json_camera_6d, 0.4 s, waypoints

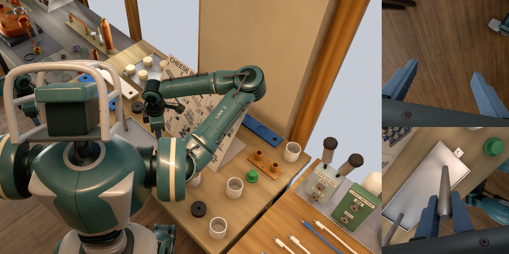R -117 19 1264, 0 62 78, 18 77 -61, 18. L -592 -36 1381, 0 63 78, 29 75 -60, 76. Base. Camera 1213, 0 -62 -78
{"right": {"position": [-0.117, 0.019, 1.264], "rotation": [0.984, -0.141, 0.108, 0.178, 0.771, -0.612], "gripper": 0.018}, "left": {"position": [-0.592, -0.036, 1.381], "rotation": [0.957, -0.226, 0.183, 0.291, 0.746, -0.599], "gripper": 0.076}, "base": [0.000, 0.000, 0.000]}

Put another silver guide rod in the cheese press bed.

{"right": {"position": [-0.118, 0.020, 1.262], "rotation": [0.999, 0.024, -0.033, -0.039, 0.777, -0.628], "gripper": 0.000}, "left": {"position": [-0.592, -0.036, 1.381], "rotation": [0.956, -0.228, 0.183, 0.293, 0.745, -0.599], "gripper": 0.076}, "base": [0.000, 0.000, 0.000]}
